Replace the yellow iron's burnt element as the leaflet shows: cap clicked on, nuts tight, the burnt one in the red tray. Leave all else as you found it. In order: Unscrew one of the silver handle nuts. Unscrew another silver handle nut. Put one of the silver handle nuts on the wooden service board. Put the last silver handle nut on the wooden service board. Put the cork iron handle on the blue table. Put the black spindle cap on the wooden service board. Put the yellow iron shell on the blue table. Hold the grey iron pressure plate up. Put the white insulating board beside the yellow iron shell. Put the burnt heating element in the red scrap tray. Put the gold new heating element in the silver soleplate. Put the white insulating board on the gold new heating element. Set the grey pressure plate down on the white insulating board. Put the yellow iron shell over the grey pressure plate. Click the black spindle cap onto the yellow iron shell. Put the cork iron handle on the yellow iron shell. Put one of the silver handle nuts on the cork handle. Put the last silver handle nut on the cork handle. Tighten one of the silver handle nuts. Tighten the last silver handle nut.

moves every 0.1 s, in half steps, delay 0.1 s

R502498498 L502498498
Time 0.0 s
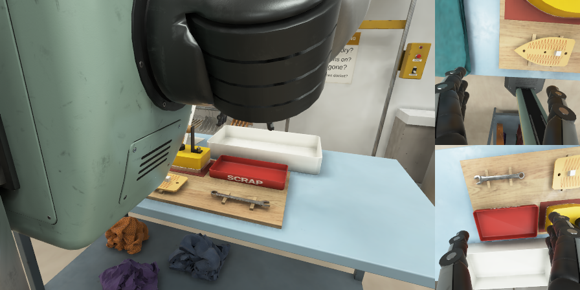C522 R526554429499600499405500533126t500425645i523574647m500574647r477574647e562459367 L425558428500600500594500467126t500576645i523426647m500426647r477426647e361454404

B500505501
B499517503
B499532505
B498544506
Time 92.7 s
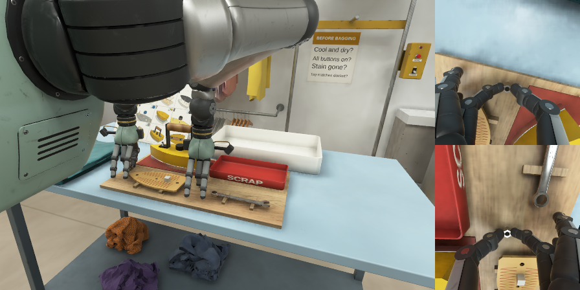C522 R494601424499600496483495402008t500486644i523579645m500512646r477584643e540490383 L431600452501600497515503599008t500513644i523422645m500488646r477417643e367493439

hold
Rt500504499m500493498 Lt500496499m500507498
R499498498t500499500m500499500 Lt500501500m500501500
Rm500501500 Lm500499500
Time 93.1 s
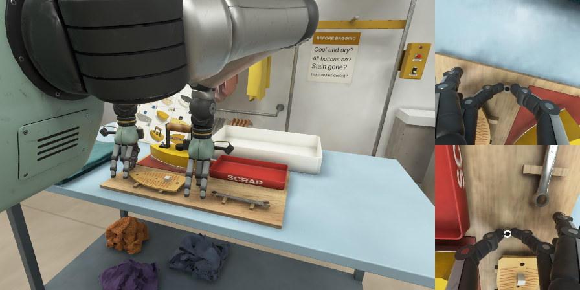C522 R494601424499600496483496402009t500486644i523579645m500513646r477584643e540490383 L431600452501600497515503599009t500514644i523422645m500487646r477417643e367493439

Rt500499500 Lt500501500
Rt500499500 Lt500501500m500500499
Rt500498500m500501500 Lt500502500m500500499
Rt500494500i500502499m500505499r500501499 Lt500507500i500498499m500496499r500499499
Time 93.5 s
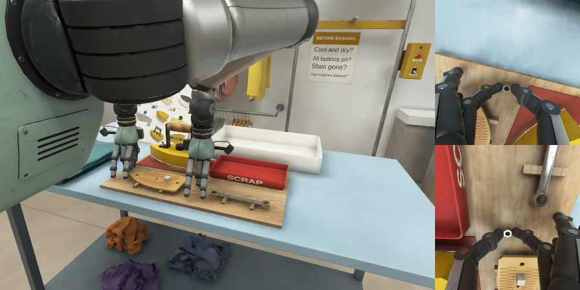C522 R494601424499600496483495402012t500485644i523579645m500514647r477584643e540490383 L431600452501600497515503599012t500514644i523422645m500485646r477417643e367493439

Rt500489500i500512493m500511499r500510494 Lt500509501i500487493m500494500r500490494
Rt500484500i500516490m500512500r500512492 Lt500509501i500486492r500486490
Rt500480500i500518488m500513501r500515490 Lt500508501i500486492m500497501r500485489
Rt500478500i500513491m500511501r500509492 Lt500507501i500488492
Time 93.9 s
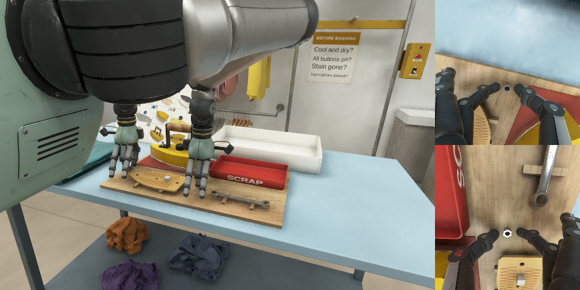C522 R494601424499600496483495402031t500475644i523590638m500524646r477593637e540490383 L431600452501600497515503599023t500521644i523411640m500480646r477406637e367493439

Rt500481499i500509493r500509493 Li500490492r500493494
Rt500486499r500507494
Rt500495500 Lr500494495
Rt500506501i500503497 Li500497498r500494495
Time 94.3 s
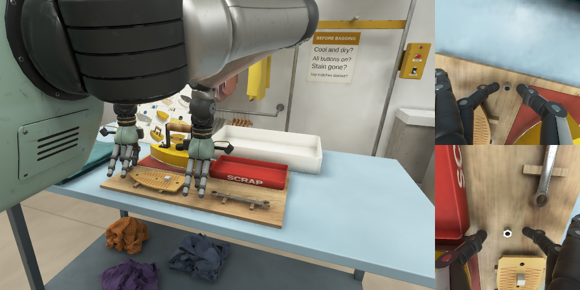C522 R494601424499600496483495402059t500455644i523600631m500532647r477600632e540490383 L431600452501600497515503599027t500524645i523403634m500479647r477403634e367493439

Rt500510501 Lr500496496
Rt500510501 Lt500502501i500496497r500497497
Rt500509501 Lt500501501i500496496
R501492497t500507501 L499494498
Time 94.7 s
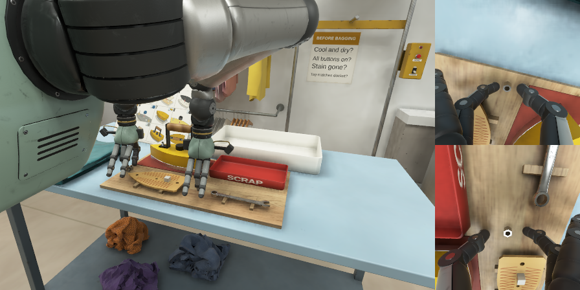C522 R494601425499600496483496402054t500461645i523600631m500533647r477602630e540489383 L431600452501600497515503599027t500524645i523401632m500479647r477399630e366493439

R500480496t500506500e497484499 L499486498i500497497
R499464498t500502500 L499474498t500499500
R497450499t500499500 L499464498t500497500
R495432503 L499458498
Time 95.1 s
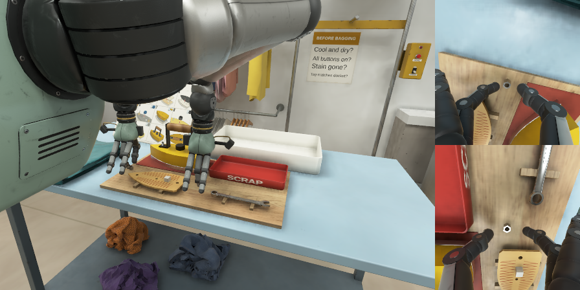C522 R494597424499600496483495402048t500467645i523600631m500533647r477602630e540486383 L431597452501600497515503599028t500525646i523400632m500479647r477398629e366491439

R492414511500502500500 L498458496
R487402522 L499462498
R481400530500504500500e472446503 L499470498
R477404539500504500500e462450510 L499480498i500496497
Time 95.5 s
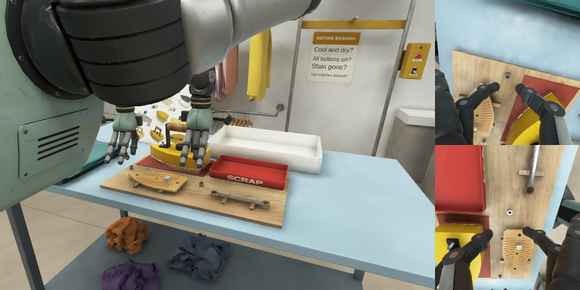C522 R492577428499600496482496402049t500466645i523601631m500533647r477602630e539477380 L431588452501600497515503599025t500522645i523400631m500479647r477398629e364487438

R472412550502506499500e449454519
R463428564502508499500e428452530 Li500498498
R455452579502508499500e412466542
R452474587502508499500
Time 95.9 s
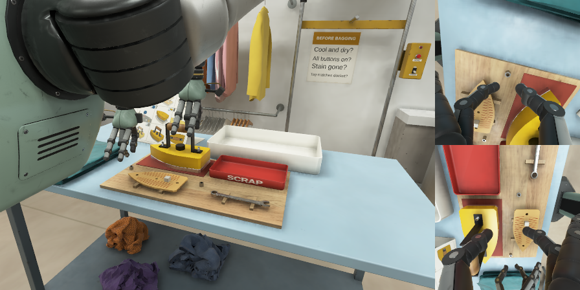C522 R485560440499600497477497403049t500466645i523601631m500533647r477602630e529466383 L431586452501600497515503599025t500522645i523397629m500479647r477398629e364485438

R453490584502508499500
R458496577504508498500
R466496562504506498500
R474496547504506500500
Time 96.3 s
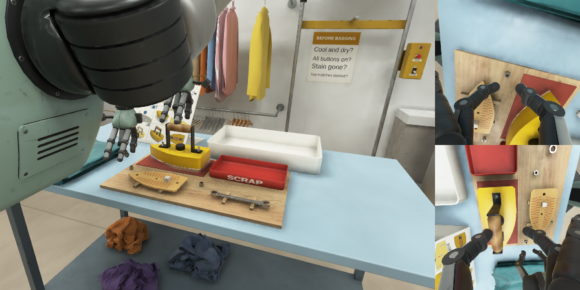C522 R475558458499600497471497404049t500466645i523601631m500533647r477602630e510466393 L431587452501600497515503599025t500522645i523397629m500479647r477398629e364485438

R480496532
R489498519
R496500506
hold
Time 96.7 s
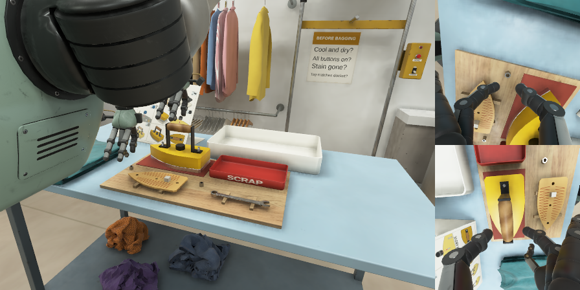C522 R471558465499600499469499405049t500466645i523601631m500533647r477602630e500469397 L430587452501600497515503599025t500522645i523397629m500479647r477398629e364485438

hold
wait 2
R501498497
R503498496 L501498497
L503498496
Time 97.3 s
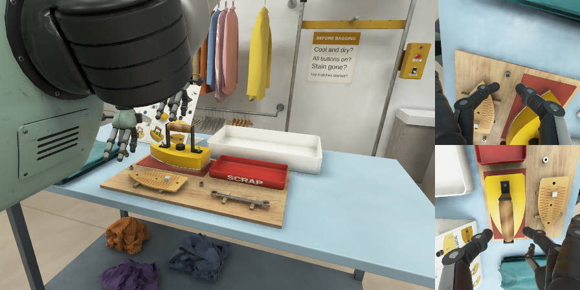C522 R472558465499600499469499405049t500466645i523601631m500533647r477602630e500469397 L431587452501600497515503599025t500522645i523397629m500479647r477398629e364485438

hold
hold
hold
R501518497
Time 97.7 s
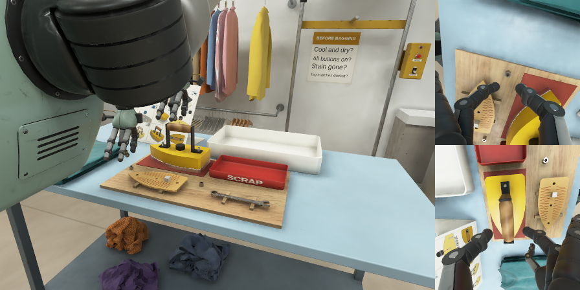C522 R472558465499600499469499405049t500466645i523601631m500533647r477602630e500469397 L431587451501600497515503599025t500522645i523397629m500479647r477398629e364485438

R501536497
R500542496
R501536497500500500500
R501528497
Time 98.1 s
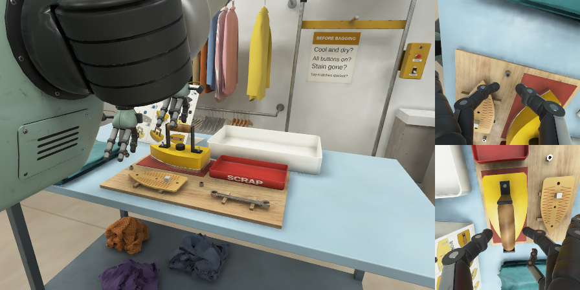C522 R472565465499600499469499405049t500466645i523601631m500533647r477602630e501472398 L431587452501600497515503599025t500522645i523397629m500479647r477398629e364485438

R501522497
R500512496
hold
hold
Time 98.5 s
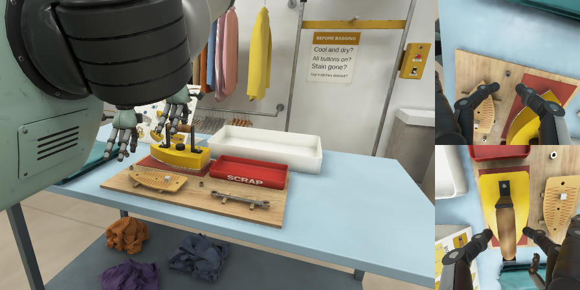C522 R472569465499600499469498405049t500466645i523601631m500533647r477602630e501475399 L431587451501600497515503599025t500522645i523397629m500479647r477398629e364485438

Rt500502500i500502498m500498500
R502498499t500506500m500495500
hold
R501498497t500506500m500495500
Rt500506500m500494500
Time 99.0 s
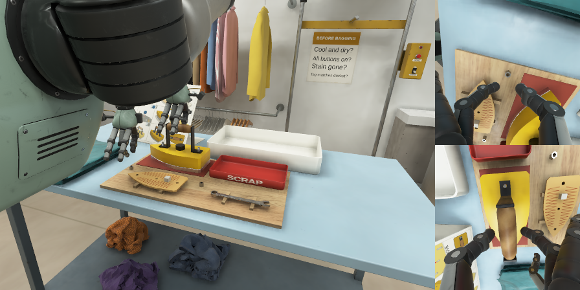C522 R472569465499600499469499405042t500470645i523600632m500530647r477602630e501475399 L431587451501600497515503599025t500522645i523397629m500479647r477398629e364485438

Rt500506500m500494500
Rt500506500m500494500
Rt500506500m500494500
Rt500506500m500494500
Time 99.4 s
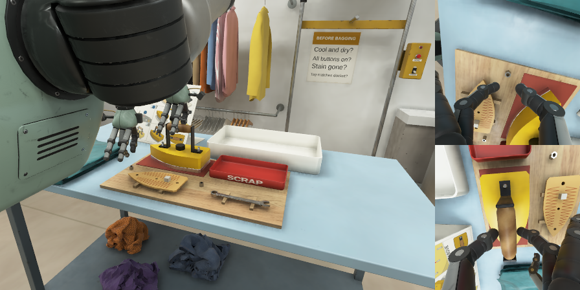C522 R472569465499600499469499405029t500476645i523600632m500523647r477602630e501475399 L431587451501600497515503599025t500522645i523397629m500479647r477398629e364485438

Rt500506498m500491497
Rt500517493i500500499m500474488r500498502
Rt500528486i500497502m500459476r500495504
R500492496t500531483i500494504m500455472r500492507
R500486496t500531483i500495504
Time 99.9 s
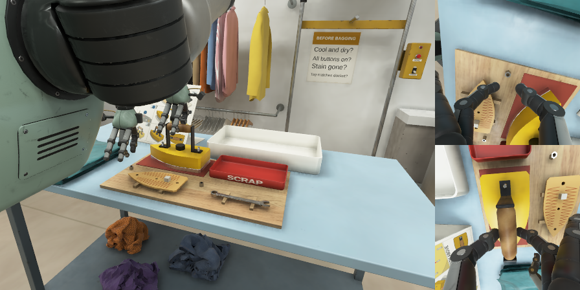C522 R472569465499600499469498405024t500479645i523598633m500520646r477601630e501475399 L431587451501600497515503599025t500522645i523397629m500479647r477398629e364485438

R501480497t500530484i500497502r500494505
R501476497i500499501m500455472r500493505
R500470496t500529485i500499501
R500468496i500498502
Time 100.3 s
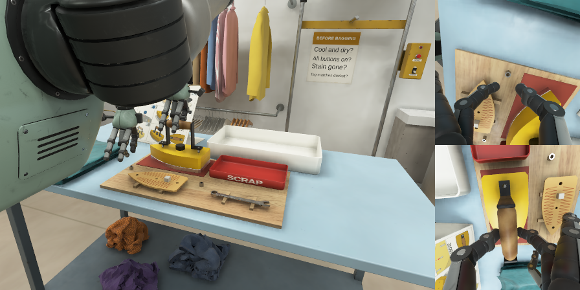C522 R472566465499600499469499405022t500481644i523590639m500521646r477593638e501473398 L431587451501600497515503599025t500522645i523397629m500479647r477398629e364485438

R501478497
hold
hold
Ri500498501
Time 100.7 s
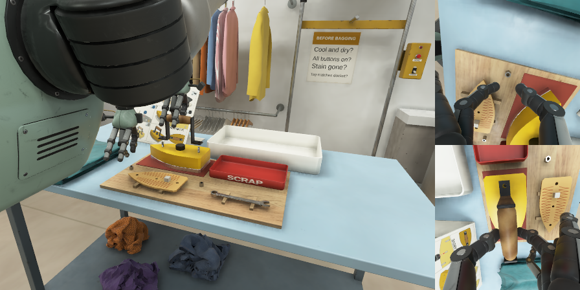C522 R472561465499600499469499405022t500481644i523588641m500521646r477586642e501471398 L431586451501600497515503599025t500522645i523397629m500479647r477398629e364485438

R504498496 L502496499t500501500m500499500
R520498490 L515486503502502499500t500505500m500495500
R541498484i500498501 L533474508502504499500t500508500m500492500
R566500475 L556464514500506500500t500511500m500489500
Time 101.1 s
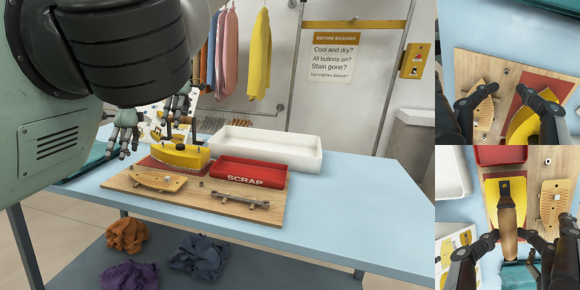C522 R475562464500600499469499405022t500481644i523586642m500521646r477586642e502471397 L433585453501600498516502599029t500524645i523397629m500477647r477398629e365485438

R584500471i500498501 L575460520502508499500m500491500
R596500467498502501500e562492471 L590466526503510501500t500506499e593484489
R601500465i500498501e562492468 L595476528503510501500e606490484
R603502464e562496467 L595484528502510499500e606500480
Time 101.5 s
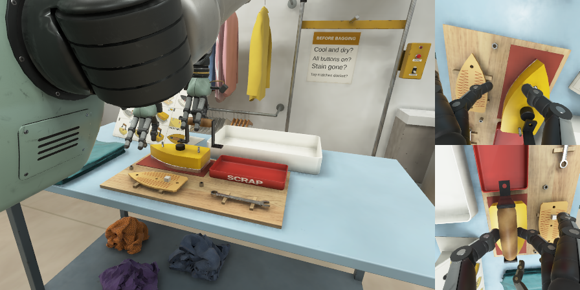C522 R490562460499600498469498405022t500481644i523584643m500520646r477586642e516469392 L447578457501600498521502598047t500533645i523397629m500468647r477398629e379481437

R603502464e559500466 L588490527504510498500t500501500
R601500465i500498501e552500465 L574494523504508498500
R599500465498500501500e545502468 L557494516504506498500
R597500466e541504470 L540494513502506499500
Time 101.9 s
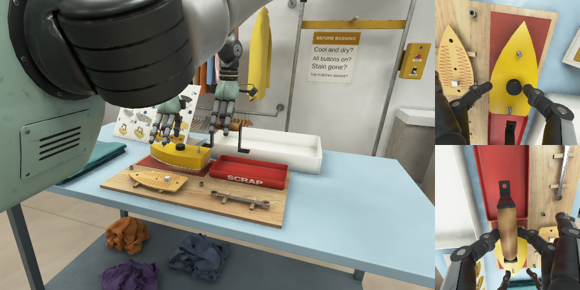C522 R516563452499600498469498405022t500481644i523582644m500520646r477586642e530468383 L467576464501600499528501596050t500534645i523397629m500467647r477398629e400482432

R597500466e537504470 L527496509502504499500
R600500467 L513498504
R597500466
R599498466e534522478
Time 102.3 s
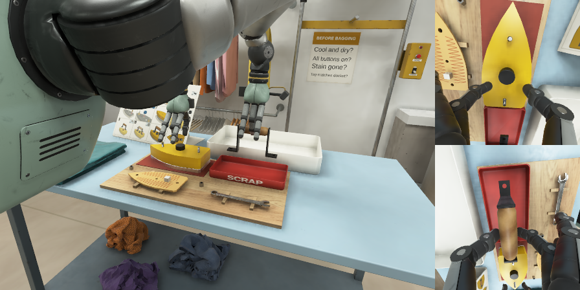C522 R535564446498600498469497405022t500481644i523581644m500520646r477586642e539468376 L473576466501600499531500595050t500535645i523397629m500467647r477398629e409483429

R597500466
R599502465497500499500
R599500465
R597498466
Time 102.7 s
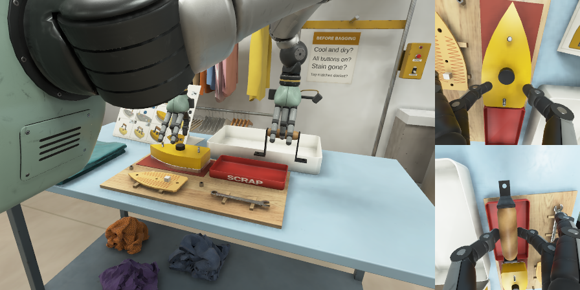C522 R560564439498600497469496405022t500481644i523581644m500520646r477586642e546471370 L473576466502600500531500595050t500535645i523397629m500467647r477398629e409483429

R597500466e513528498 L496498497
R599504465
R593512466500500500500
R569536476
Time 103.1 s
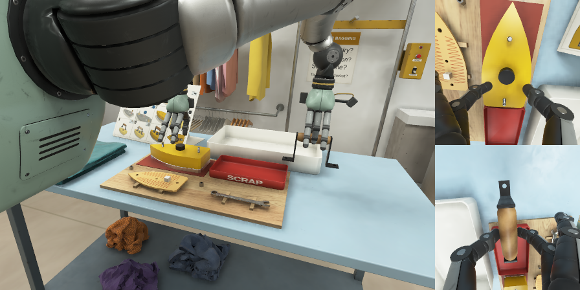C522 R582566433498600496469496405022t500481644i523581644m500520646r477586642e550476369 L473575466502600500530500595050t500535645i523397629m500467647r477398629e409483429

R543560483e504562521
R518566491e503562519
R503560496e501554515
R495544498
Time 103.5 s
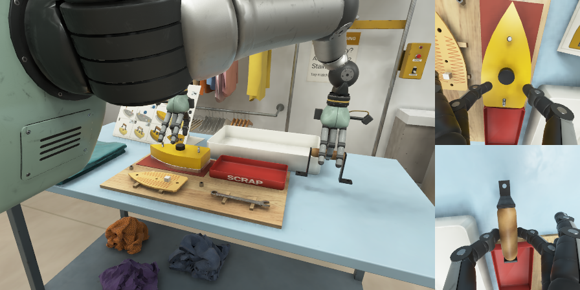C522 R591578430497600496469495405022t500481644i523581644m500520646r477586642e551486371 L473576466502600500530500595050t500535645i523397629m500467647r477398629e409483429

R496532496
R496524496
R496518497
R495508498
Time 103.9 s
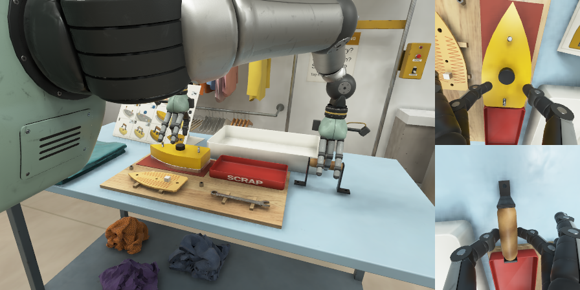C522 R591586430498600496469496405022t500481644i523581644m500520646r477586642e552492372 L473576466502600500530500595050t500535645i523397629m500467647r477398629e409483429

R495500498
hold
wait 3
R494496496 L495498498
R492496497 L492498497
